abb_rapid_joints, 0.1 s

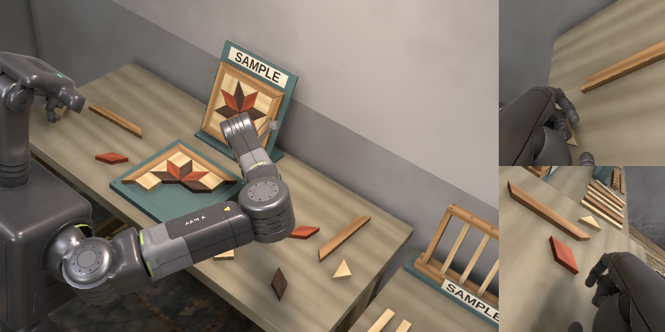R joints 119 34 -111 91 -96 110 -30, 542 -270 48, 6 -1 -100, -14 -99 0, 31, tips 16 15 108, 16 79 109, 6 44 74, -10 40 66, -21 39 59. L joints 91 89 -75 133 62 -75 65, 428 369 42, 1 -4 -100, -95 -31 0, 25, tips 16 -19 106, 17 -75 107, 6 -43 74, -10 -40 66, -21 -39 59. Torso joints 166. Base. Camera -311 -770 1074, 62 41 -67, 63 -77 10
T_ROB_R: MoveAbsJ [118.8,34.1,-111.0,91.4,-96.0,110.1,-29.6], vmax, fine, tool0;
T_ROB_R: g_MoveTo 30.9;
T_ROB_R: Set_thumb [15.9,15.3,108.0];
T_ROB_R: Set_index [16.1,78.7,109.0];
T_ROB_R: Set_middle [6.2,43.7,74.0];
T_ROB_R: Set_ring [-9.7,39.9,66.2];
T_ROB_R: Set_little [-21.5,39.4,59.4];
T_ROB_L: MoveAbsJ [91.1,89.4,-74.9,132.7,61.5,-74.9,65.4], vmax, fine, tool0;
T_ROB_L: g_MoveTo 24.9;
T_ROB_L: Set_thumb [16.4,-19.2,106.1];
T_ROB_L: Set_index [16.8,-74.7,107.5];
T_ROB_L: Set_middle [6.5,-43.4,74.4];
T_ROB_L: Set_ring [-9.6,-40.5,65.6];
T_ROB_L: Set_little [-21.5,-39.0,59.2];
Set_torso [165.9];
Set_base [0.0,0.0,0.0];

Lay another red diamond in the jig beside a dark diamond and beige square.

T_ROB_R: MoveAbsJ [118.4,37.6,-112.6,86.0,-99.5,107.8,-37.6], vmax, fine, tool0;
T_ROB_R: g_MoveTo 31.0;
T_ROB_R: Set_thumb [16.2,15.7,107.8];
T_ROB_R: Set_index [16.1,79.3,108.5];
T_ROB_R: Set_middle [6.2,43.7,74.1];
T_ROB_R: Set_ring [-9.7,40.2,65.6];
T_ROB_R: Set_little [-21.3,39.4,59.5];
T_ROB_L: g_MoveTo 25.5;
T_ROB_L: Set_index [16.8,-74.6,107.9];
T_ROB_L: Set_middle [6.5,-43.4,74.5];
T_ROB_L: Set_ring [-9.7,-40.5,65.5];
T_ROB_L: Set_little [-21.4,-39.4,59.1];
Set_base [-0.1,0.0,0.0];
